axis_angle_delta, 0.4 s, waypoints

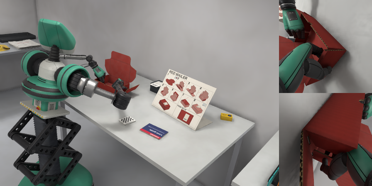R 639 -116 42, 89 -15 -44, 15 99 -5, 0, tips 17 35 107, 20 50 107, 6 45 62, -11 43 56, -22 42 51. L 585 114 42, 42 13 -90, 11 98 19, 11, tips 17 -34 124, 23 -61 124, 8 -59 124, -10 -43 56, -22 -42 51. Base. Camera -775 -1327 858, 73 55 -42, 62 -78 6

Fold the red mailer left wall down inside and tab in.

right position: -0.1 0.2 -0.2; rotation: 0.38 -0.90 0.21 0.3; thumb: -0.1 0.6 -0.3; index: 0.1 -0.5 -0.3; middle: 0.0 0.0 0.1; ring: 0.1 -0.1 0.0; little: 0.1 -0.1 0.0
left position: 0.1 0.2 -0.1; rotation: -1.00 0.09 0.00 10.9; gripper: 2.5; thumb: -0.2 0.8 0.0; index: 0.0 -0.6 0.0; middle: -0.1 -0.7 0.1; ring: 0.0 0.3 0.7; little: 0.1 0.3 0.6
base: 0.0 0.0 0.0
